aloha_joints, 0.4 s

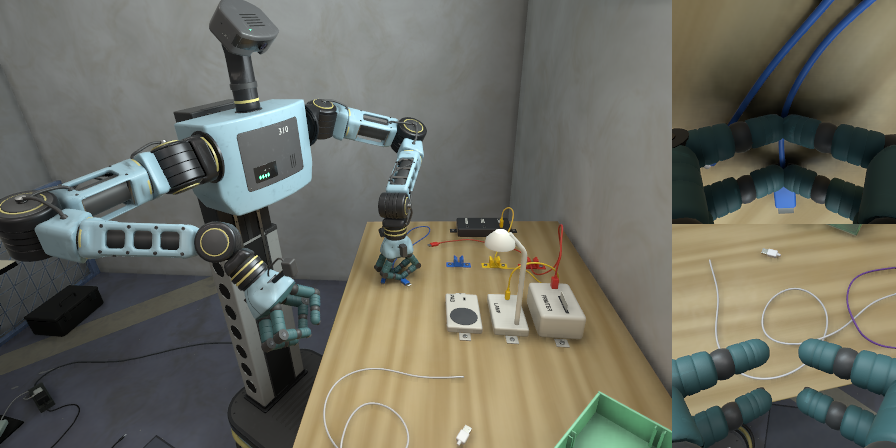R joints 112 92 -127 133 -127 45 -49, 473 -292 170, 65 17 -74, 25 -97 0, 16, tips 19 -16 109, 19 16 109, -19 16 109, -19 -16 109. L joints 67 48 -100 115 62 -72 -48, 370 149 -6, 2 -1 -100, 52 85 0, 0, tips 19 5 110, 19 -6 110, -19 -6 109, -19 6 109. Torso joints 735. Base. Camera 860 -629 617, -60 67 -43, 77 62 -11
[1.165, 0.831, -1.753, 2.011, 1.081, -1.248, -0.832, 0.00, 0.019, 0.005, 0.110, 0.019, -0.006, 0.110, -0.019, -0.006, 0.109, -0.019, 0.006, 0.109, 1.962, 1.601, -2.214, 2.327, -2.218, 0.780, -0.854, 0.14, 0.019, -0.016, 0.109, 0.019, 0.016, 0.109, -0.019, 0.016, 0.109, -0.019, -0.016, 0.109, 0.735, 0.000, 0.000, 0.000]

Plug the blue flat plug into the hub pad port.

[1.215, 0.861, -1.723, 2.062, 1.148, -1.300, -0.807, 0.00, 0.019, -0.001, 0.105, 0.019, 0.004, 0.103, -0.019, 0.002, 0.103, -0.019, -0.002, 0.103, 1.963, 1.602, -2.214, 2.328, -2.217, 0.781, -0.855, 0.14, 0.019, -0.016, 0.110, 0.019, 0.016, 0.109, -0.019, 0.016, 0.109, -0.019, -0.016, 0.110, 0.735, 0.000, 0.000, 0.000]
